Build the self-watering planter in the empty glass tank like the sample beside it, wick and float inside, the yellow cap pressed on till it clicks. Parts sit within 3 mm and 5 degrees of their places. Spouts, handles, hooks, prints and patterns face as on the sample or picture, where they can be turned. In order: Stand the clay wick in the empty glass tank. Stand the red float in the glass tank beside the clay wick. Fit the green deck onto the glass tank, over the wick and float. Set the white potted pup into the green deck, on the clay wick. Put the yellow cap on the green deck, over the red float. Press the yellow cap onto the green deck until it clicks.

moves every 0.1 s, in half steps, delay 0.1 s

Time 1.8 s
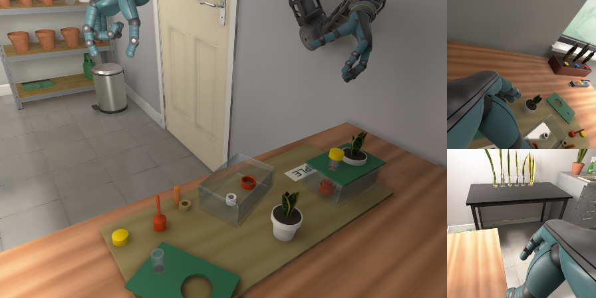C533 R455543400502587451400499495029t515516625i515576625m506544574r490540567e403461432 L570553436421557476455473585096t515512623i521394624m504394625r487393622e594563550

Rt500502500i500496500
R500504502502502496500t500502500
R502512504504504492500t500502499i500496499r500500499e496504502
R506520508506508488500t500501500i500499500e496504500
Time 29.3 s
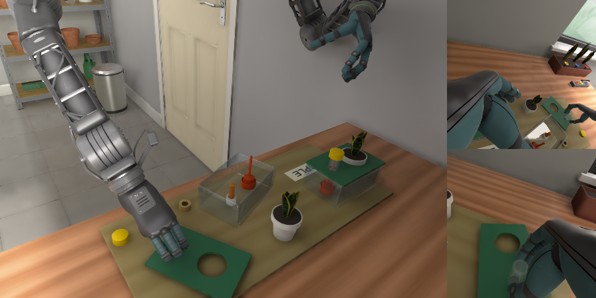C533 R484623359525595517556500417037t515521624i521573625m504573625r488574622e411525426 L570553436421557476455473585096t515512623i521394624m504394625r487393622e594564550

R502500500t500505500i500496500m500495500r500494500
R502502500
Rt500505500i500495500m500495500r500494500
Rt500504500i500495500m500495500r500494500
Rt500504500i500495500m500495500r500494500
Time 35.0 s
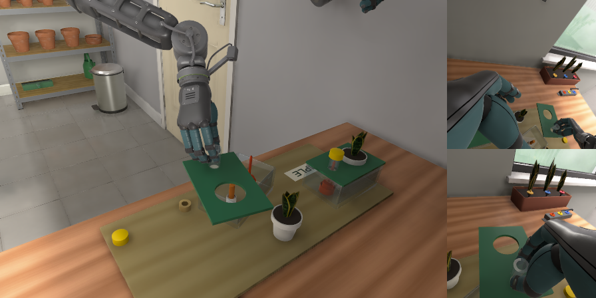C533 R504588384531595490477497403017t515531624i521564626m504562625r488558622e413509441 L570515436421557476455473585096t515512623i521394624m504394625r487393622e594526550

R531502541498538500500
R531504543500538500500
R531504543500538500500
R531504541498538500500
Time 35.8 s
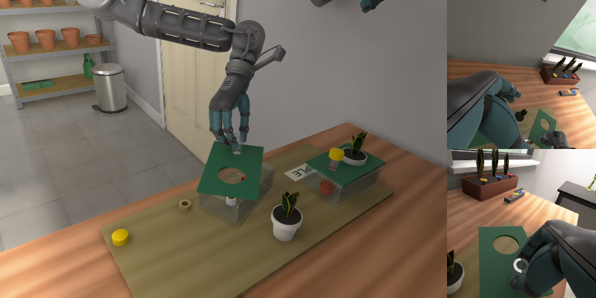C533 R517590400521594473429495430017t515531624i521564626m504562625r488558622e437527451 L570515436421557476455473585096t515512623i521394624m504394625r487393622e594526550

R531508543500538502500
R531510541500538502500
R533510539498538500500
R527512535498532500500
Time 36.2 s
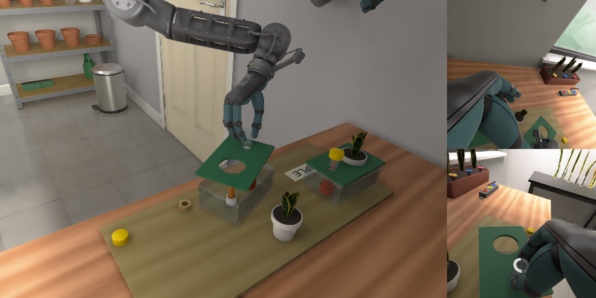C533 R523591409512594468413495452017t515531624i521564626m504562625r488558622e452531458 L570515436421557476455473585096t515512623i521394624m504394625r487393622e594526550

R519516526498520502500
R512516516500508502500
hold
hold
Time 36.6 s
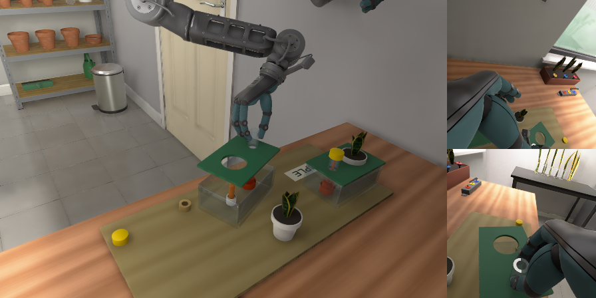C533 R527594414507594466407494463017t515531624i521564626m504562625r488558622e462532462 L570515436421557476455473585096t515512623i521394624m504394625r487393622e594526550

hold
hold
R498510500t501521493i500484494
R496522500498500500500
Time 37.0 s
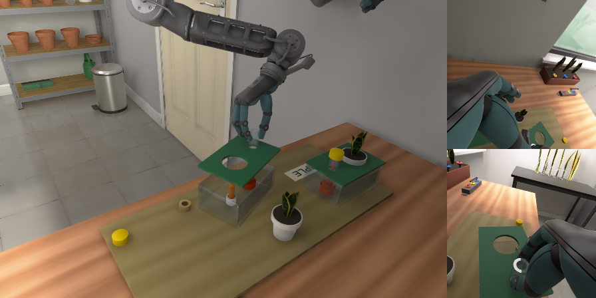C533 R527595413508594466407494463017t515531624i521564626m504562625r488558622e462532462 L570515436421557476455473585096t515512623i521394624m504394625r487393622e594526550

R498526500
R500524500
R502520500
R500520500
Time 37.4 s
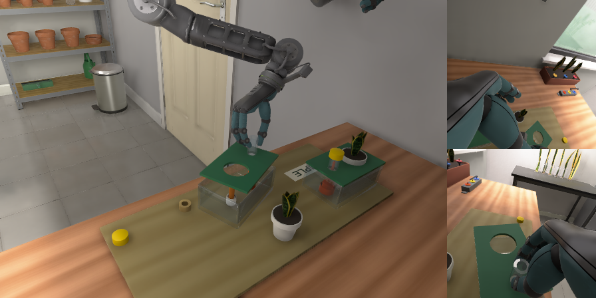C533 R526600413508593465407494463017t514531624i522563625m504562625r488558622e463532463 L570515436421557476455473585096t515512623i521394624m504394625r487393622e594526550

R500518500t504522493
R500516500
R500510500
hold
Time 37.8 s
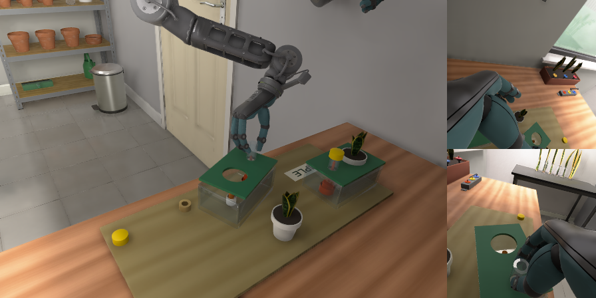C533 R526604413508593465407494463017t515531624i522563625m504562625r488558622e465532464 L570515436421557476455473585096t515512623i521394624m504394625r487393622e594526550

hold
hold
R498506500502506498500
R498512498506512494500
R500514498504510496500
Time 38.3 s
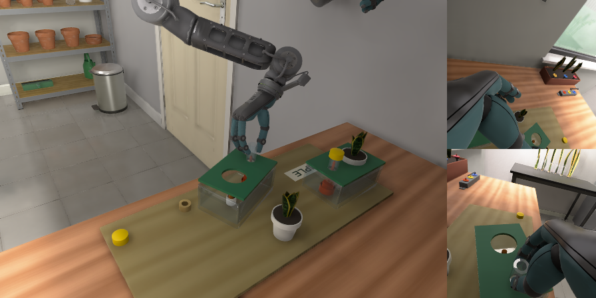C533 R526605413508594466406495465017t515531624i522563625m504562625r488558622e465532464 L570515436421557476455473585096t515512623i521394624m504394625r487393622e594526550

R500514500
R502510502500502500500t504522493
hold
hold
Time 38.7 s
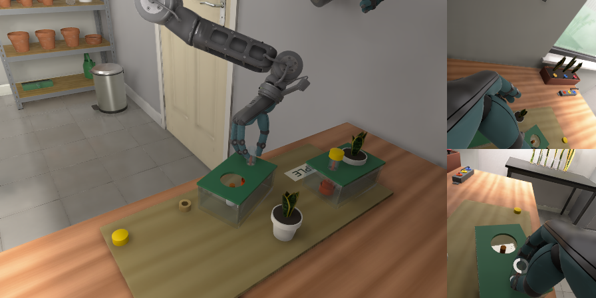C533 R526607413508594467405497469017t515531624i522563625m504562625r488558622e467532465 L570515436421557476455473585096t515512623i521394624m504394625r487393622e594526550

hold
Rt502511497i499492498m500496499
R498498500t499500500i500499500m500499500e496498492
Rt500498500i500502500m500502500r500502500
R500496500t500496500i500504500m500504500r500505500
R500484506t501492500i500508500m500509500r500511500
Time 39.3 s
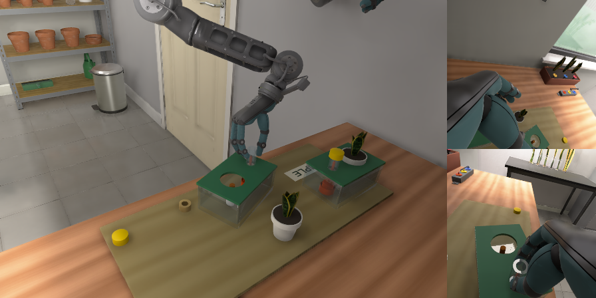C533 R526607413508594467405497469020t514529625i522564626m504563626r488558622e467532464 L570515436421557476455473585096t515512623i521394624m504394625r487393622e594526550

R498470510i499507500m500507500
R494466512t500496500i499503500r500508500
R496470512
R498484510t500501500
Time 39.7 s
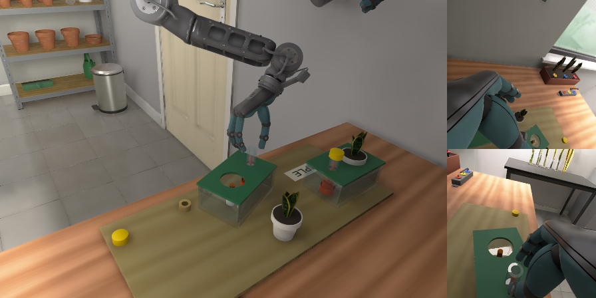C533 R526602415508594467405497469035t515522625i521572626m504571625r488569622e464533464 L570515436421557476455473585096t515512623i521394624m504394625r487393622e594526550

R500494504
hold
hold
hold
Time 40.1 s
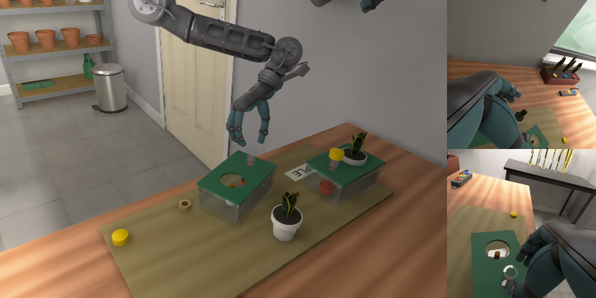C533 R525599416508594467405497469034t515522625i521571626m504571625r488572622e463533465 L570515436421557476455473585096t515512623i521394624m504394625r487393622e594526550

Rt499496501i499505501m500496498r500499499
Rt500486502i498516502m500483487r500487493
Rt500475500i496527500m501474469r501473476
Rt500473498i495526497m502478461r502472457
Rt500479497i496517496m501491470r500485456
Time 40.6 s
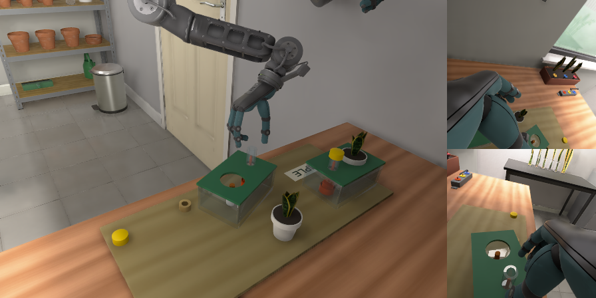C533 R525600416508594467405497469048t515508626i519589628m505552609r489555612e463533465 L570515436421557476455473585096t515512623i521394624m504394625r487393622e594526550

Rm501499482r501496476
Rr501499491
Rm500500495r501500495
R500500498500498500500t500505501i500495501m500500498
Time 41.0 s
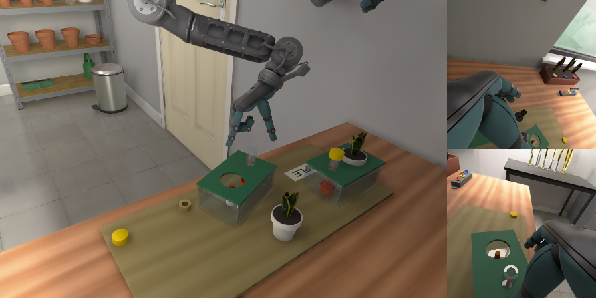C533 R526600416508594467405497469072t515488623i515606624m506544576r490539570e463533465 L570515436421557476455473585096t515512623i521394624m504394625r487393622e594526550

R502502484498486498500t500509502i500489502
R505502468494474498500t500508501i500492501
R505504454492466496500t500503500i500498500
R507504450492464496500t500507501i500494501m500500499r500500499
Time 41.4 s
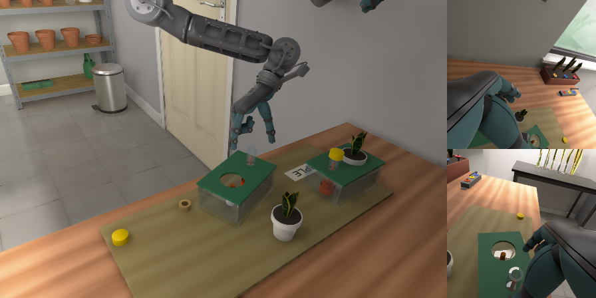C533 R526600413512593466408497461059t515496625i515596625m506544575r490540566e461533463 L570515436421557476455473585096t515512623i521394624m504394625r487393622e594526550

R505504448494462494500t500502500i500499500m500500499r500501500
R507504448494460494500t500505501i500494501e459486463
R505504446492460494500t500498500i500502500m500500501r500500501
R507504446492460492500t500498499
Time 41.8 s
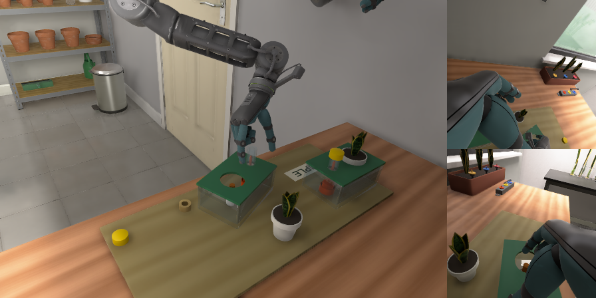C533 R528601402524591467422498437053t515500625i515593626m506544574r490541566e453531457 L570515436421557476455473585096t515512623i521394624m504394625r487393622e594526550

R507504448494462492500t500498499i500503499
R507504448496462492500
R507504446496460492500
R505504444496460490500
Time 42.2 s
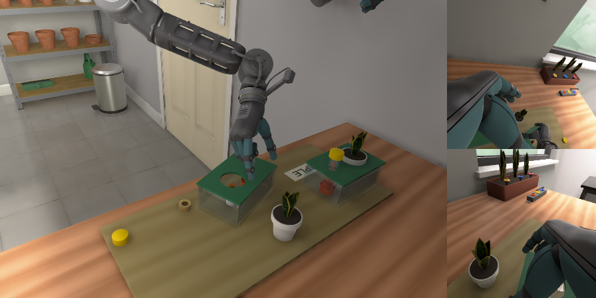C533 R530601391537588472442498418056t515498624i515595625m506544575r490540566e446527450 L570515436421557476455473585096t515512623i521394624m504394625r487393622e594526550

R505504444496462490500e475474463
R507504448496464492500
R507502454498470494500
R505502466500480494500
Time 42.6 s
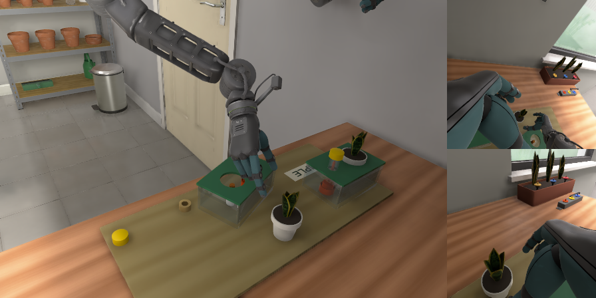C533 R532602380549585481467498406056t515498624i515595625m506544575r490540566e441523443 L570515436421557476455473585096t515512623i521394624m504394625r487393622e594526550

R502502480
hold
R502500500498500500500
hold
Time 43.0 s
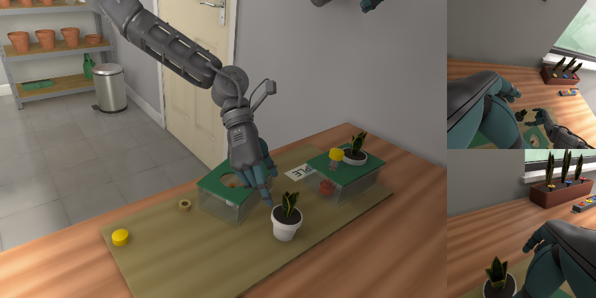C533 R532603376552584486476499403056t515498624i515595625m506544575r490540566e441521441 L570515436421557476455473585096t515512623i521394624m504394625r487393622e594526550

R500500502500500500500
hold
R500500500
R502502498
R514514496
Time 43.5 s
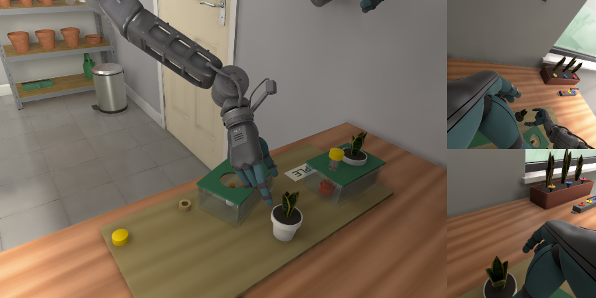C533 R532603376552584486476498403056t515498624i515595625m506544575r490540566e441521441 L570515436421557476455473585096t515512623i521394624m504394625r487393622e594526550

R526530495
R538548493
R538558491
R532554493
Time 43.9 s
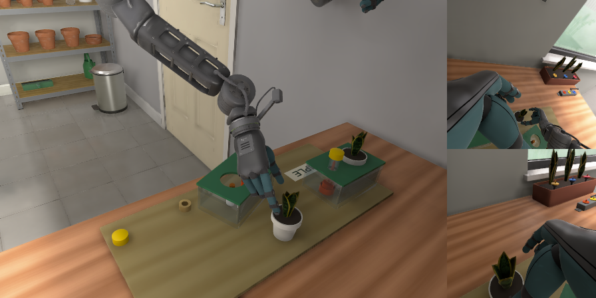C533 R537608374552584486476499403056t515498624i515595625m506544575r490540566e449523443 L570515436421557476455473585096t515512623i521394624m504394625r487393622e594526550

R520544496
R510532498
R504524500
hold
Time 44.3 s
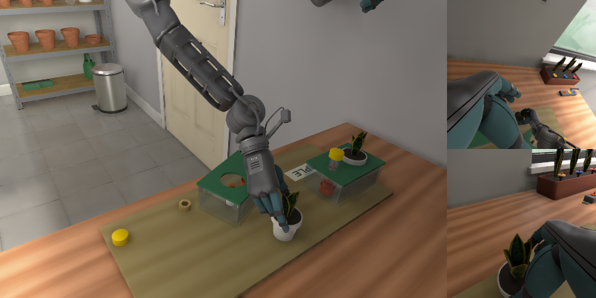C533 R542618373552584486476499403056t515498624i515595625m506544575r490540566e464524446 L570515436421557476455473585096t515512623i521394624m504394625r487393622e594526550

R500504498
hold
hold
R500502502t500506500i500494500
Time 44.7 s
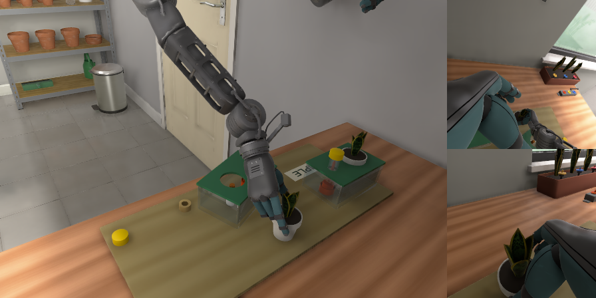C533 R542620373552584486476499403056t515498624i515595625m506544575r490540566e467524446 L570515436421557476455473585096t515512623i521394624m504394625r487393622e594526550

R500504502
Rt500505500i500494500
Rt500505500i500494500
Rt500505500i500494500
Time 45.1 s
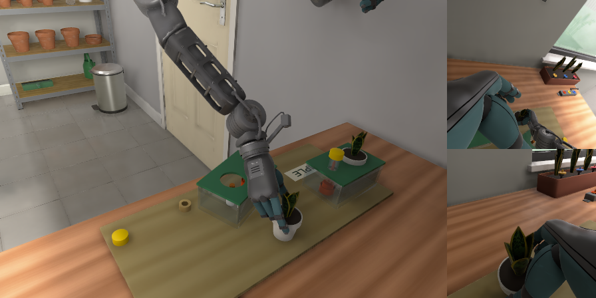C533 R542620374552584486476499403048t515504624i515589625m506544575r490540566e467524447 L570515436421557476455473585096t515512623i521394624m504394625r487393622e594526550

Rt500505500i500494500
Rt500501500i500499500
Rt500506500i500494500m500500499r500500499
Rt501513500i501487500m500500497r500500497
Rt501519499i501482498
Rm500500497r500500497
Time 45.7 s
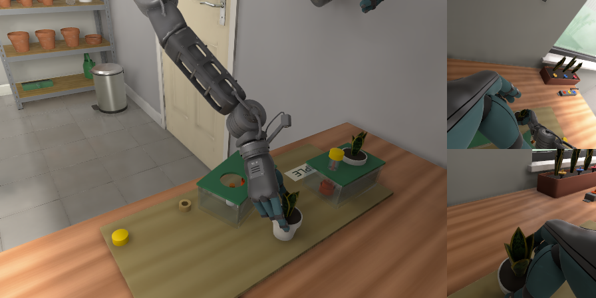C533 R542620373552584486476498403041t515508624i515583625m506544573r490540565e467524447 L570515436421557476455473585096t515512623i521394624m504394625r487393622e594526550

Ri501482498m500500497r500500497
Rt501519498m500500497r500500497
Rm500500497r500500497
R500498500
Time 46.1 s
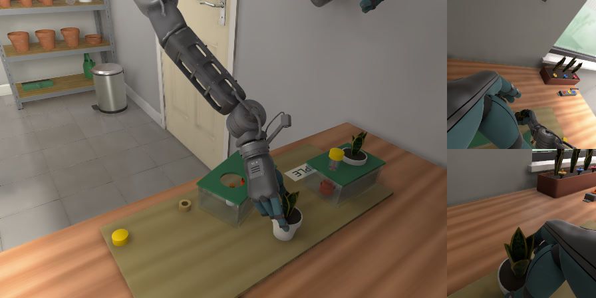C533 R542620373552584486476499403040t515508625i515582625m506544569r490540561e467524447 L570515436421557476455473585096t515512623i521394624m504394625r487393622e594526550

R500484500m500500497r500501497
R500464498e456498481
R498440498t500518498i502482498m500500497r500501498e437494474
R496422502500502500500e429492474
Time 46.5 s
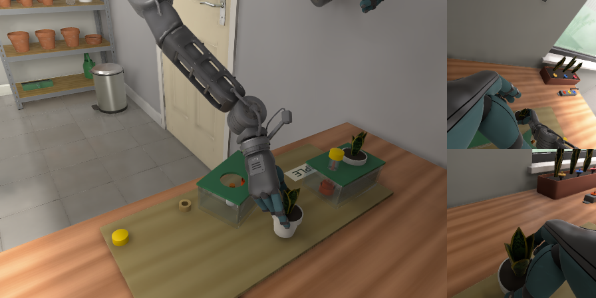C533 R542617373552584485475498403040t515509624i515583625m506544566r490541558e463524445 L570515436421557476455473585096t515512623i521394624m504394625r487393622e594526550

R486410514500508500500m500501498r499501499e420490480
R469414525500510500500
R445440543500512500500
R427472558500512500500
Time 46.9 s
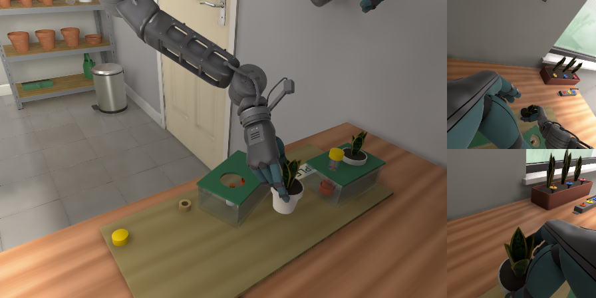C533 R539599376551584483471498404040t515509624i515583625m506545564r490542556e446522441 L570515436421557476455473585096t515512623i521394624m504394625r487393622e594526550

R418492566500512500500e413498522
R420498562500510498500e421494520
R433500550500508498500e435492520
R445502543500508500500e452494519
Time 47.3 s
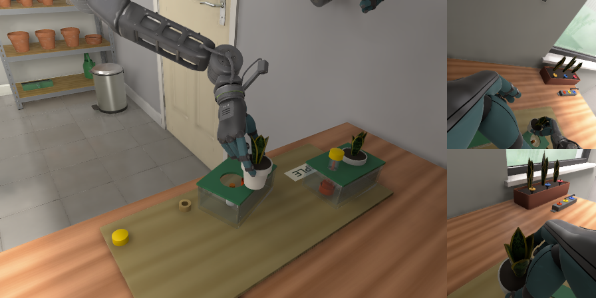C533 R523595388550584478463498407040t514509624i515583625m506545563r489542556e428521446 L570515436421557476455473585096t515512623i521394624m504394625r487393622e594526550

R461500531
R473500521
R488500510
hold
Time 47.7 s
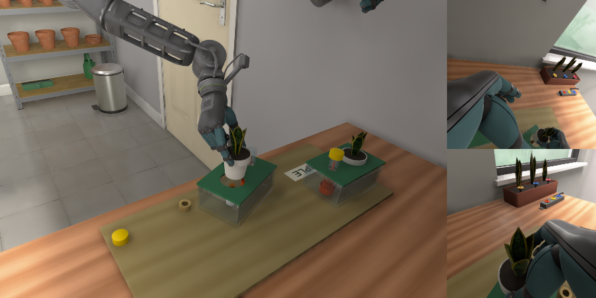C533 R514596396549584477460498408040t514509624i515583625m506545563r489542556e420520449 L570515436421557476455473585096t515512623i521394624m504394625r487393622e594526550

hold
Rt502518499m500500499r500501499
R500502500
R500512500
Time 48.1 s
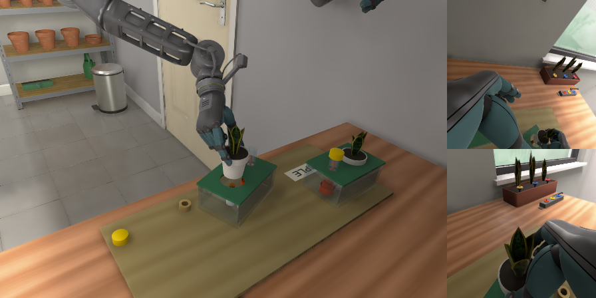C533 R514596396549584477460498408040t515508624i515583625m506545563r489543556e420520449 L570515436421557476455473585096t515512623i521394624m504394625r487393622e594526550

R500524498502500498500
R500528500
R500524500
R500524500
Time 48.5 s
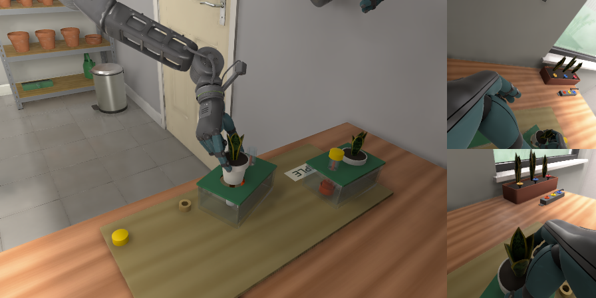C533 R514600396550584477460499408040t515508624i515583625m506545562r489543555e421521450 L570515436421557476455473585096t515512623i521394624m504394625r487393622e594526550

R500524500
R500522500
R500522500
R500522500e512504500
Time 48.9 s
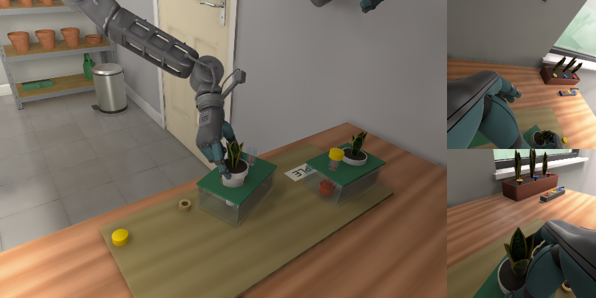C533 R514605396550584477460499408040t515508624i515583625m506545562r489543555e423523451 L570515436421557476455473585096t515512623i521394624m504394625r487393622e594526550

R500522500e512504500
R500522498e512506502
R500520500e510506504
Re506504502
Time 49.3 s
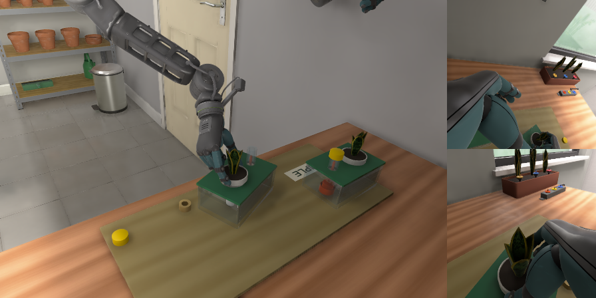C533 R514610396550584477460499408040t515508624i515583625m506545562r489543555e426524452 L570515436421557476455473585096t515512623i521394624m504394625r487393622e594526550

R500502500
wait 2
Rt501514499i501487499
Rt500505500i500495500
Rt500499500i500501500
R498496500t500497500i500503500
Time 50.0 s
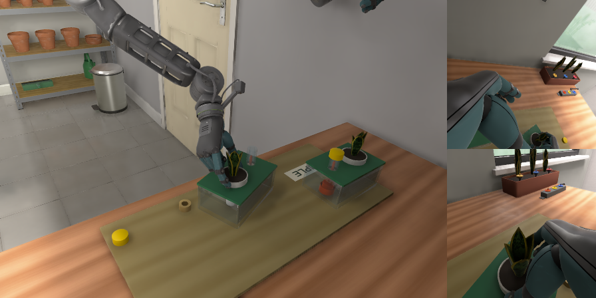C533 R514611396550584477460499408041t515508624i515583625m506545562r489543555e427524452 L570515436421557476455473585096t515512623i521394624m504394625r487393622e594526550

R494484502t500495500i500505500
R488470504t500490500i500511500m500499505r500498504
R480452508t500494500i500508500m500499506r501497506
R472440511m500501507r501497507e450470489
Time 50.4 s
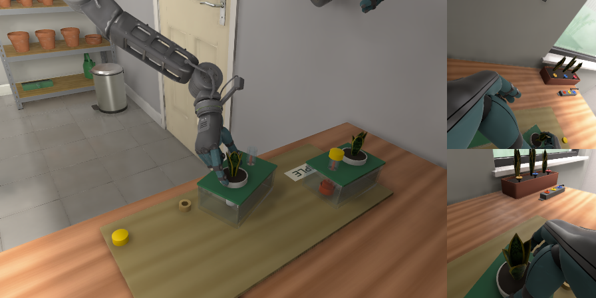C533 R513608396550584477460499408051t515502625i515590626m506544564r489543556e424523452 L570515436421557476455473585096t515512623i521394624m504394625r487393622e594526550

R468440513m500500506r500499506e448466487
R470446513m500500505r500500504e454468489
R476460511e466476493
R484474508m500500502r500500501
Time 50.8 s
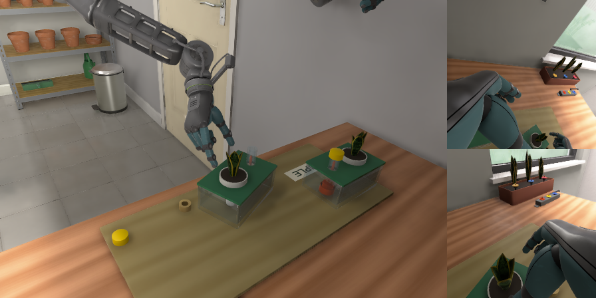C533 R507596399550584477460499408055t515499624i515594626m506544572r490540565e414517450 L570515436421557476455473585096t515512623i521394624m504394625r487393622e594526550

R492488504r500500501
hold
R500500500
hold
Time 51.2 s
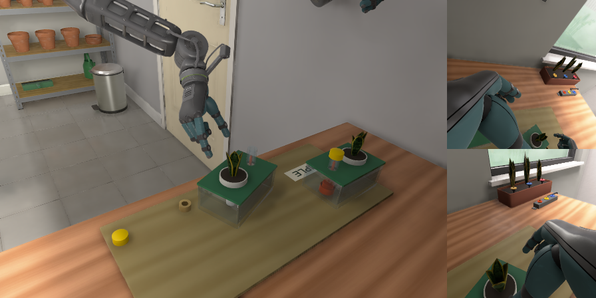C533 R505592400550584477460499408055t515499624i515594626m506544574r490540566e410514449 L570515436421557476455473585096t515512623i521394624m504394625r487393622e594526550

R498500498t500505500i500495500
R486506494500504500500t500511500i500489500
R472514485500506500500t500511500i500489500
R453526477500510502500t500506500i500496500
R437534466500512502500t500504500i500496500m500500499r500500499
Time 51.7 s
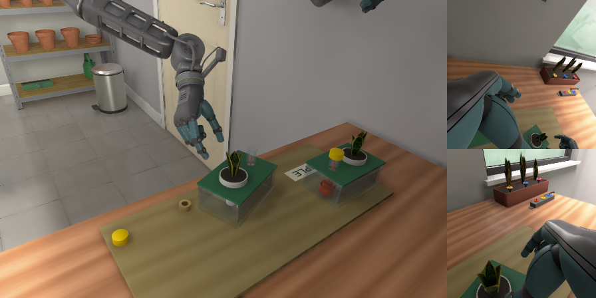C533 R501594398549584476457499410039t515509625i515584626m506544574r490540566e410514450 L570515436421557476455473585096t515512623i521394624m504394625r487393622e594526550

R423540460500516502500i500496500m500499500r500500501e484488498
R415544456502516502500t500503500r500500501
R411544454502518504500t500503500i500497500r500501500
R411546456502518504500t501510499i501490499m500500498r500500497
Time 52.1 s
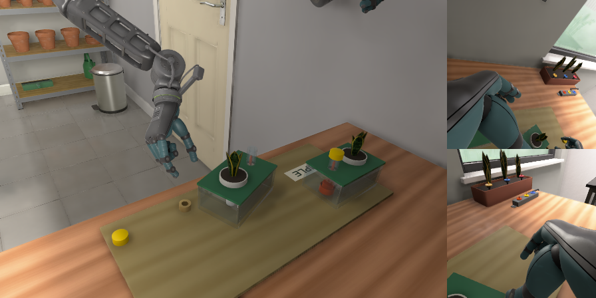C533 R484602389545585471448499415034t515513625i515580626m506543574r490540567e406512450 L570515436421557476455473585096t515512623i521394624m504394625r487393622e594526550

R413546456500518502500t500502500i500497500m500501500r500500499
R413544454500518502500t500498500i500503500r500500501e500498498
R415544456502516502500e504502498
R421540456502516504500t500498500r500500501e508514514
